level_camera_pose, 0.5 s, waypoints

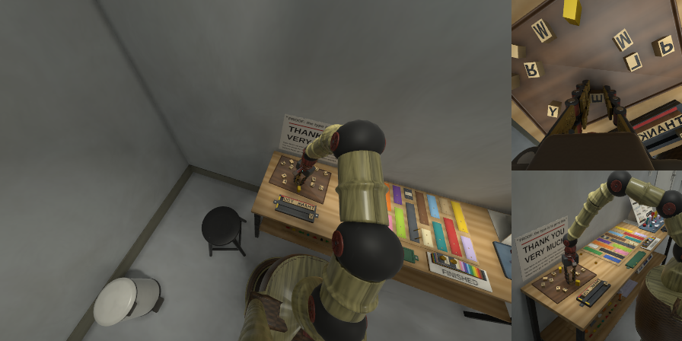R 270 920 519, 0 100 1, 64 1 -77, 25. Base. Camera 956, 0 84 54, 100 0 0
R567730380500600501564501423025 B500500500

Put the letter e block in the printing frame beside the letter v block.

R567720379500600501566501425016
